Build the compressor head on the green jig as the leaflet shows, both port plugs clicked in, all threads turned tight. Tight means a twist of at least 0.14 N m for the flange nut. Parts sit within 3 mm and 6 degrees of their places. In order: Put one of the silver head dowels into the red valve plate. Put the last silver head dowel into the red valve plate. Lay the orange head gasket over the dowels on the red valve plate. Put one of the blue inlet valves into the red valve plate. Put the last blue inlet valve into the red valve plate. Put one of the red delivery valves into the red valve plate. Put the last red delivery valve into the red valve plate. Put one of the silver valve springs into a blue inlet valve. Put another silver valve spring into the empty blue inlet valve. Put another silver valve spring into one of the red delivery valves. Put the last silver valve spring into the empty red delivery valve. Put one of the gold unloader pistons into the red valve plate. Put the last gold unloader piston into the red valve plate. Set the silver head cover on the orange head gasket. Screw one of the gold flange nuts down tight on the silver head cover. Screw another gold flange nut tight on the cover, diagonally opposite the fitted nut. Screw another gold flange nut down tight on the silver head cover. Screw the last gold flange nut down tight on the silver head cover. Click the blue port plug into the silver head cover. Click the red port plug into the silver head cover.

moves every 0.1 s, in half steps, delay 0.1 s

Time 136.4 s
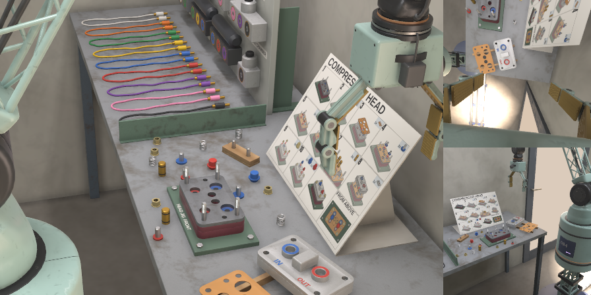C530 R572656509500600500595500530176e495486484

hold
B499500503
B495500512
B490500525
B485500539
B481501551
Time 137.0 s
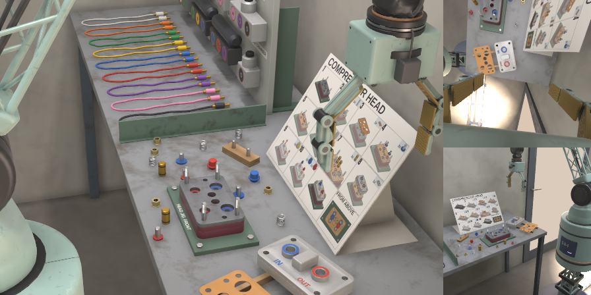C530 R569656515500600500593500536176e493486485

B477502560
B473503568
B470505574
B469507579
B469508581
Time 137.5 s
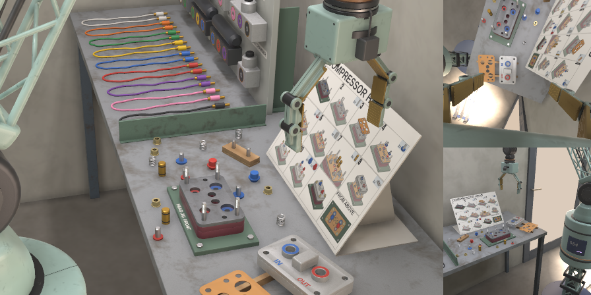C530 R551656536500600499582500558176e486486489

B469510581
B471512578
B474512572
B477512566
B481512557
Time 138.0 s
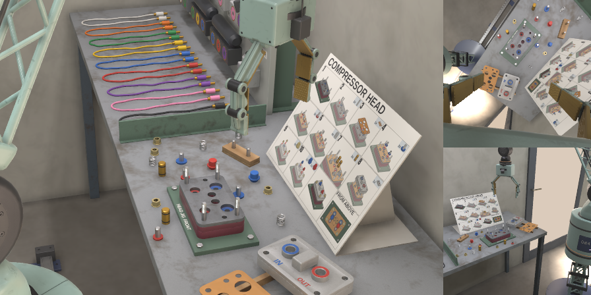C530 R524656552501600499563500578176e473486489

B485510547
B489508535
B494505522
B498502510
hold
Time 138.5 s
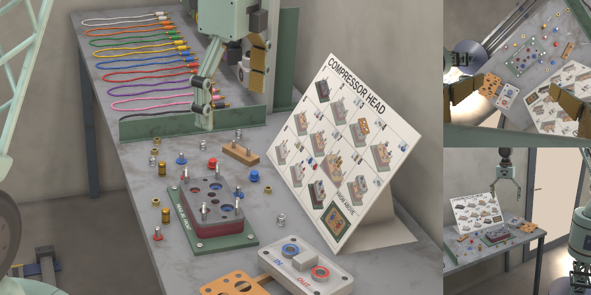C530 R510656556501600500554500584176e466485487

hold
hold
hold
hold
hold
R500508500e500508500
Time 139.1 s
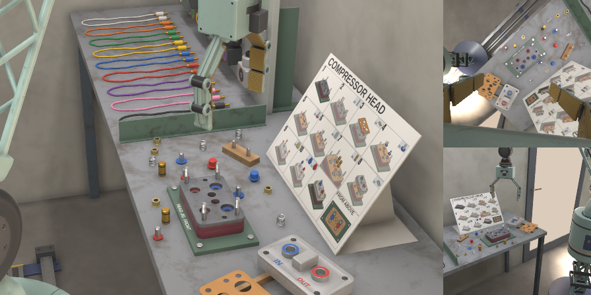C530 R510656556500600500554500584176e467486487

R500522500e500522500
R500538500e500536500
R500548500e502544502
R500554500e503548504
R500552500e501546504
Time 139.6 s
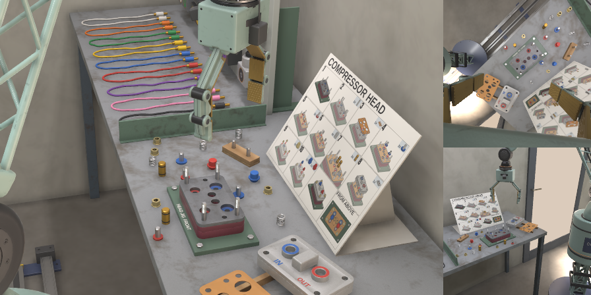C530 R510665556500600500554500584176e467495488

R500546500e500544500
R500540500e498542498
R500542500e498542498
R500544500e500542500
R500542500e500542500
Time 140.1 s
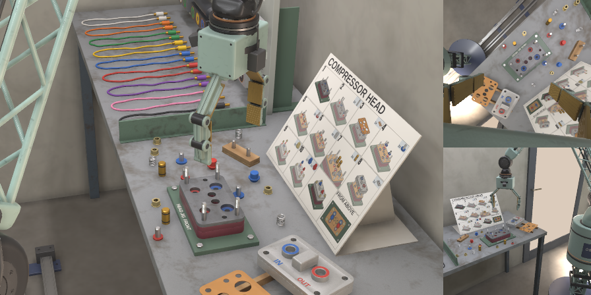C530 R510677556500600500554500584176e468506488

R500538500e498542498
R500536500e497540496
R500530500e495538493
R500518500e497524496
R500504500
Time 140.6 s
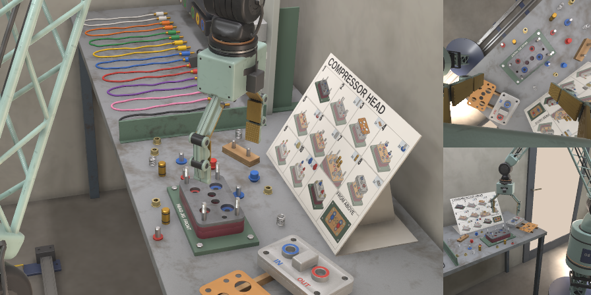C530 R510686556500600500554500584176e467516487

hold
hold
hold
R500504516500496500460
R501506536500490500460
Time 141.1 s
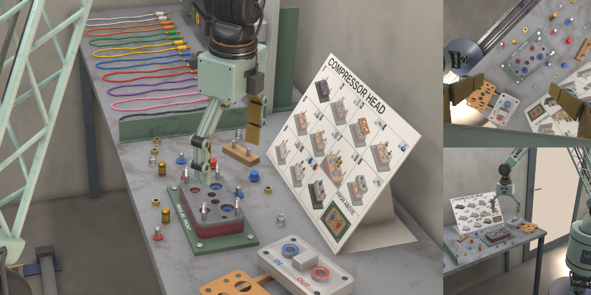C530 R510686556500600500554500584176e467516488

R505512569500480500460
R506514596500474500460
R506518612500470500460
R508518614502470500460
R508518614504470499460
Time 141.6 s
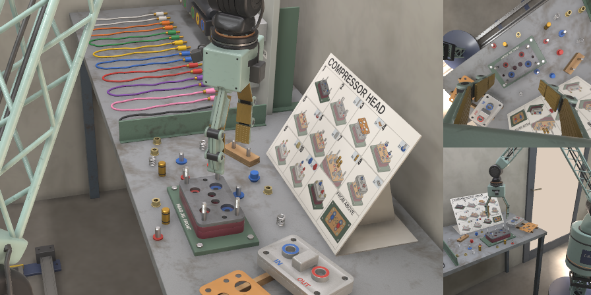C530 R511689578500600498535502594114e470526504

R508522614504468499460
R506522614504468499460
R508522614504470501460
R508524614506470501466
R507528616506468499500
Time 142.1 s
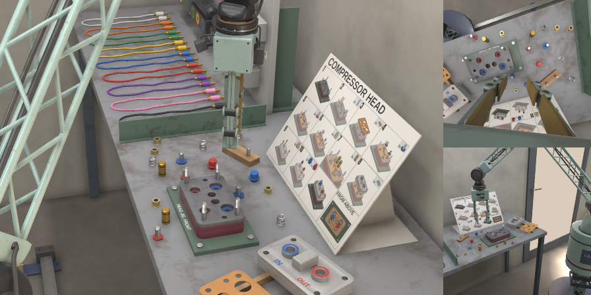C530 R512694607499600497508503600042e473543524

R508530612506468499500
R508534612506468499500
R507542604506470499500
R506548592506472499500
R505552567504478499500
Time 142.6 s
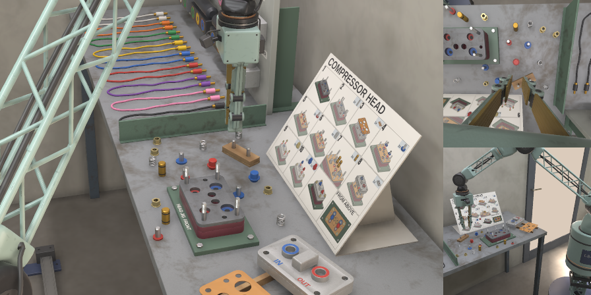C530 R514703635499600498480502598030e475565542

R504550545506486499500
R501540522506494499500
R501524506
R500512500
hold
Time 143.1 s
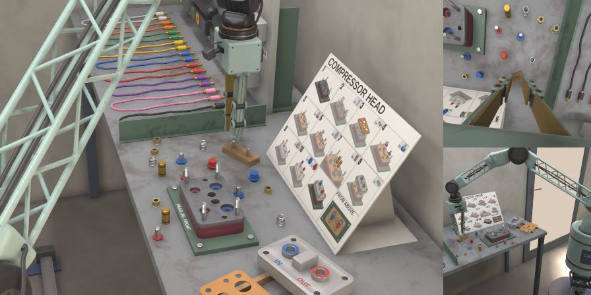C530 R514713643500600499471501596030e476573547

hold
hold
hold
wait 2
R502508500
R502514500
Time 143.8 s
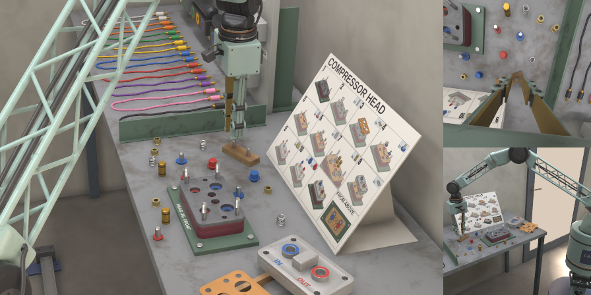C530 R515713643500600500471500596030e476572547

R502524502
R502526502
R502524500
R500516500
R500508500
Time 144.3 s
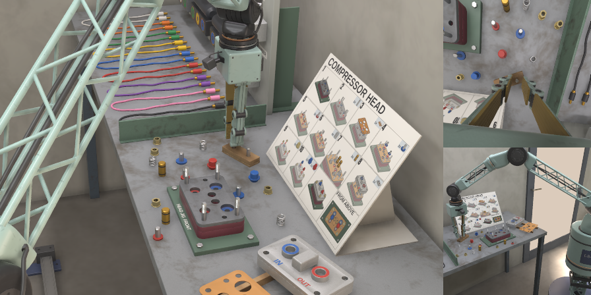C530 R515719643500600500471500596030e477576548

hold
hold
R500500500500500500470
hold
hold
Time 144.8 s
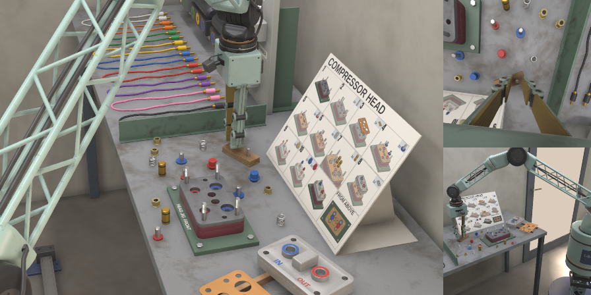C530 R515719643500600500471500596029e477576549

hold
hold
hold
hold
hold
R500484500
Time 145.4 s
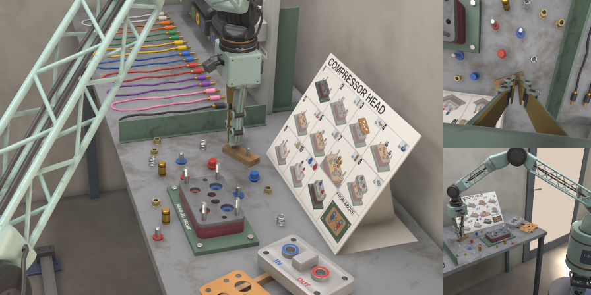C530 R515719643500600500471500596008e477576549

R498466498
R494438485
R490422470
R483414447
R477420430
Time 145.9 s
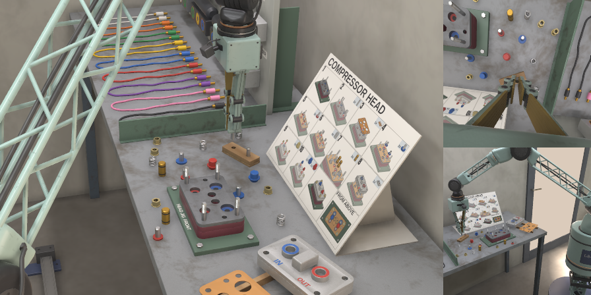C530 R513704637501600501471499596008e474562541

R472432418
R471438412
R470446407
R468452405
R466464403
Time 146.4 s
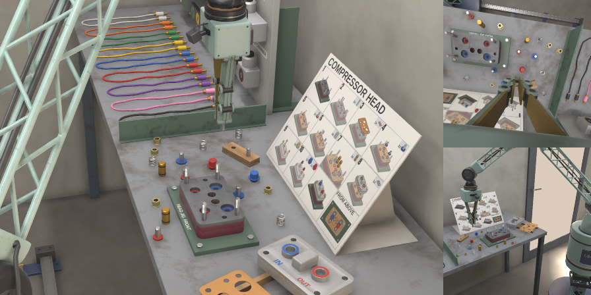C530 R505689615501600502471498596008e467539522

R466478401
R471504410
R475530424
R484562450
R490578468
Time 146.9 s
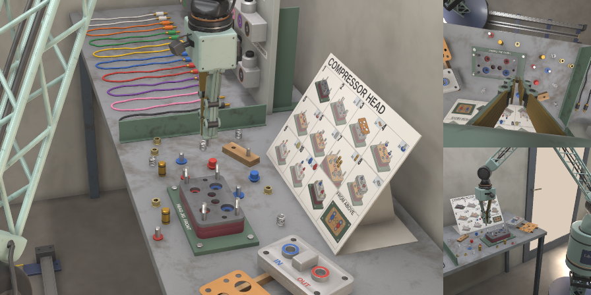C530 R498692594500600501471499596008e463529512

R496578485
R499562494
R500542498
R500526500
R500510500
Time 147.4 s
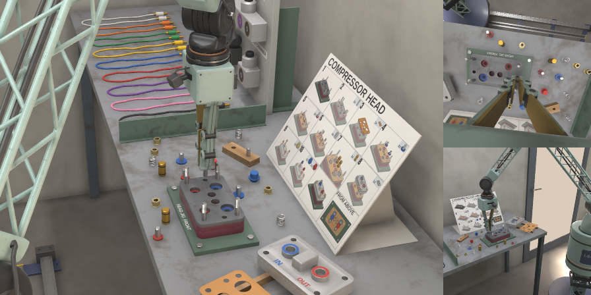C530 R498707592500600500471500596008e466536518

hold
hold
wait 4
R500502500
R500506500
R500514500
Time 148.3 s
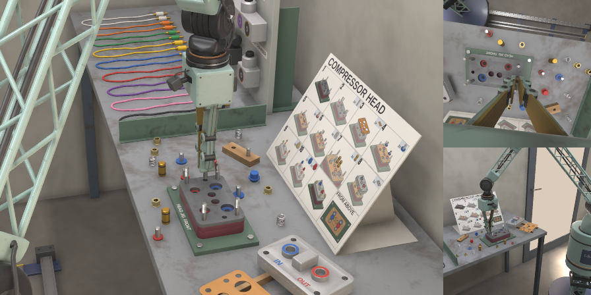C530 R498707592500600500471500596008e467536519

R500522500
R500528500
R500528500
R498528500
R498526500
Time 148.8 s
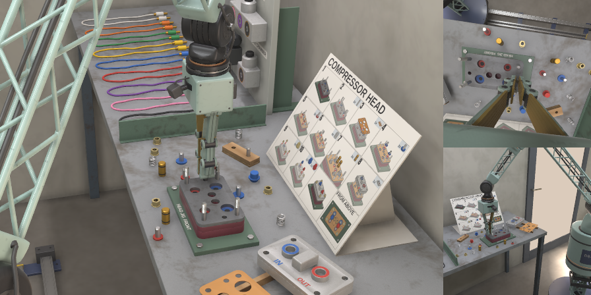C530 R498712592500600500471500596008e468538521

hold
hold
hold
R500506500
R500502500500498502512
R500500500
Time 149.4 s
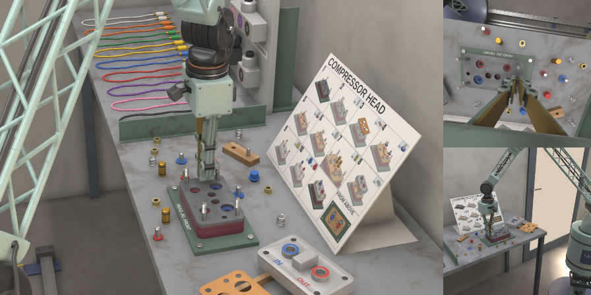C530 R498713592500600500471500596010e468539521

R500500500500500500500
hold
R500498498
R500486498
R498476500
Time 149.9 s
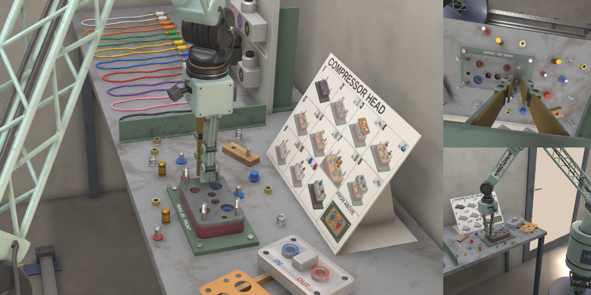C530 R498712592500600500471500596020e468538521

R498472500
R500480500
R502488500
hold
hold
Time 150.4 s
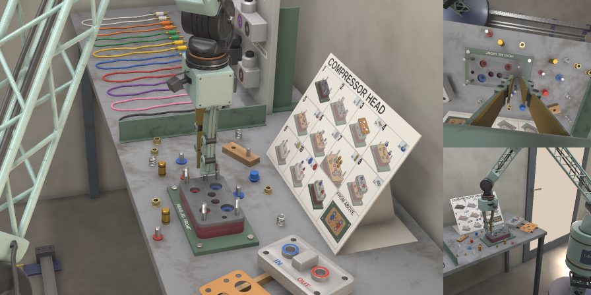C530 R498708592500600500471500596020e467536518

R500502500500500500480
hold
hold
hold
hold
R500506500
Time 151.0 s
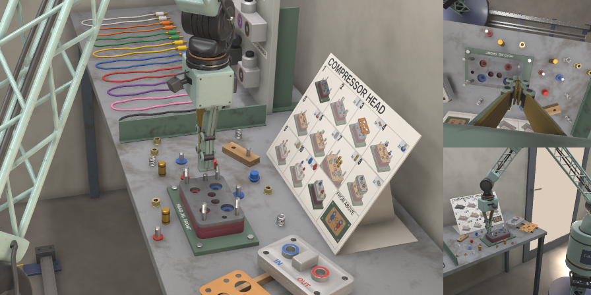C530 R498708592500600500471500596000e467536519

R498512500
R500518500
R500518500
R500518500
R500518500
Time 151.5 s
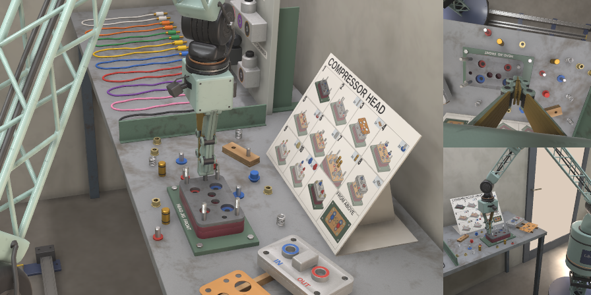C530 R498711592500600500471500596000e467538520

R500522500
R500524500
hold
hold
R498512500
R498500500
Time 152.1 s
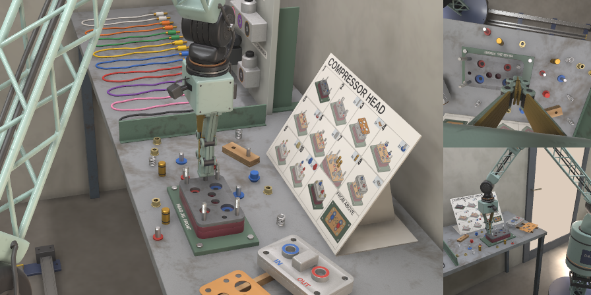C530 R498711592500600500471500596000e467538520

R498486500
R500470500
R502450500
R503438504500500500530
R512444520
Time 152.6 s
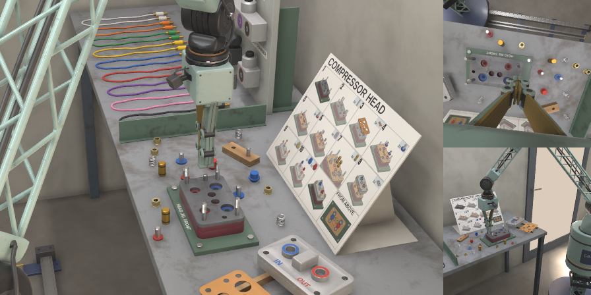C530 R498702592500600500471500596000e465533516

R525460542
R540486564
R550502579
R555514590
R557522590
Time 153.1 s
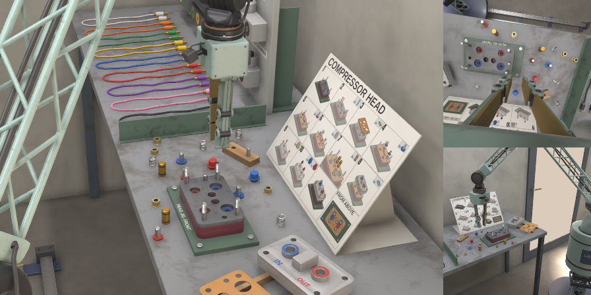C530 R508698609499600499471501596030e470542523

R555528588
R554532586
R548538579
R543542570
R532544550504500499500
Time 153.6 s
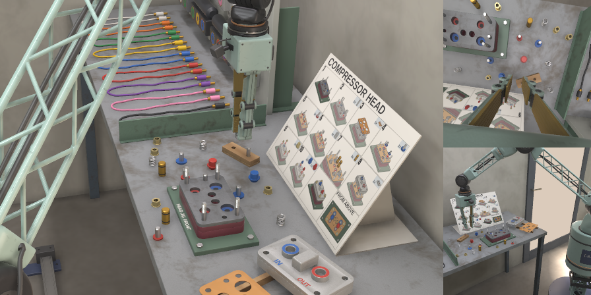C530 R521705629499600498471502596030e479562538

R522542533
R510534517
R503522506
R500512502
hold
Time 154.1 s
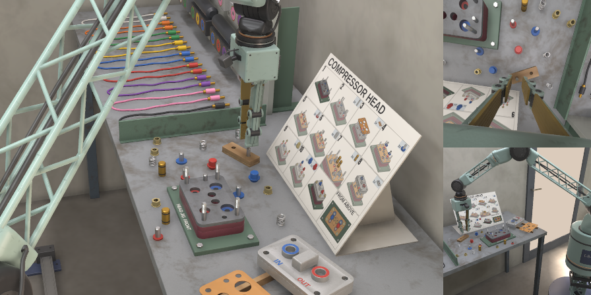C530 R524713634499600499471501596030e481569542

hold
hold
hold
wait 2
R502506500
R502514500
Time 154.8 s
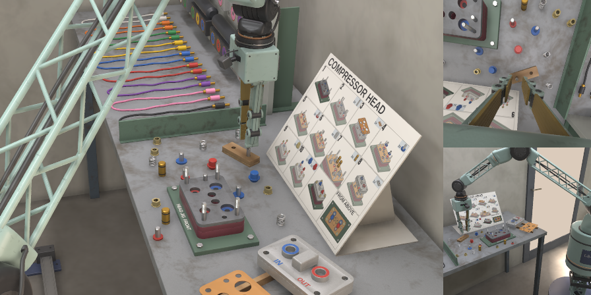C530 R524713634500600500471500596030e481569542

R502524498
R500528498
R500524500
R500516500
R500508500
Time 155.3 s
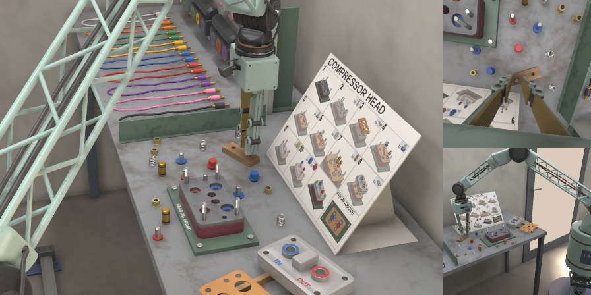C530 R524719634499600500471500596030e482571543

R500504500
hold
R500500500500500500470
R500500500
hold
hold
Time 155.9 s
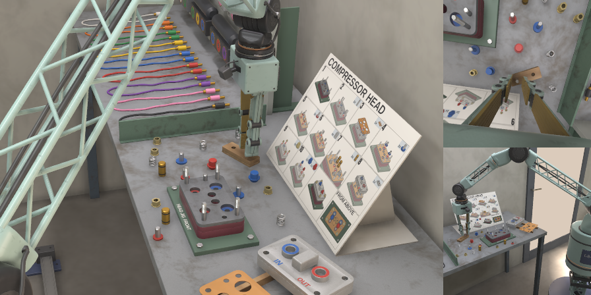C530 R524719634500600500471500596018e482572543

hold
hold
hold
hold
R500486500
R498468498
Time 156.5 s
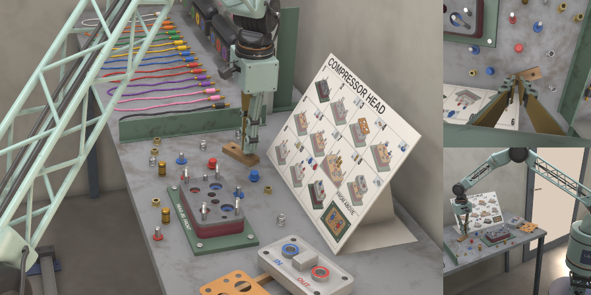C530 R524719634500600500471500596008e482571543

R496444485
R494430469
R489426444
R486434424
R481444411
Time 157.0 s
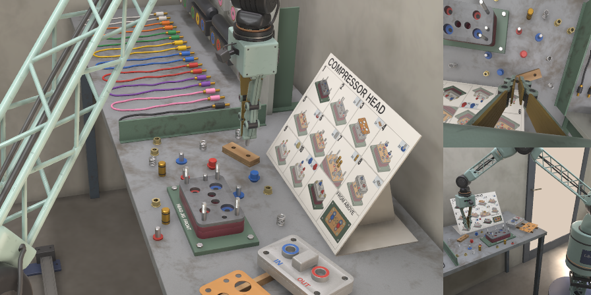C530 R522703623500600501471499596008e478555532

R480448405
R480454403
R481458401
R479462400
R479466398
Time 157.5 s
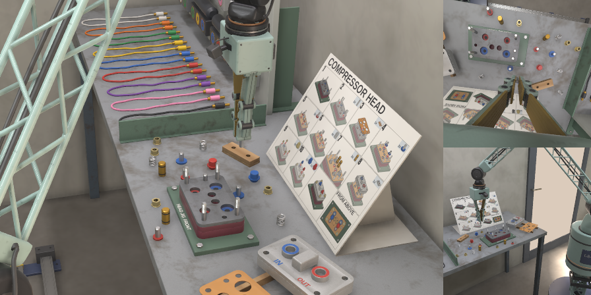C530 R517691598500600502471498596008e473534513

R479470396
R479476396
R479484396
R479496394
R480518403
